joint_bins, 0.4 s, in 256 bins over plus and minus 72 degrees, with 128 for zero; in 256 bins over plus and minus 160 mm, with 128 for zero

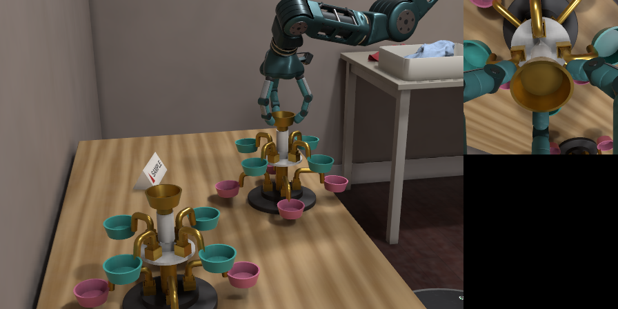R joints -23 43 60 -41 -108 -89, 574 139 212, 0 1 -100, -18 98 1, 54, tips 0 -35 152, 31 18 152, -31 18 152. Torso joints 786. Base. Camera 779 1456 598, -6 -94 -34, -100 7 -2

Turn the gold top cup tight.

132 110 162 151 165 52 104 128 126 128 130 129 127 127 129 128 128 128 128 128
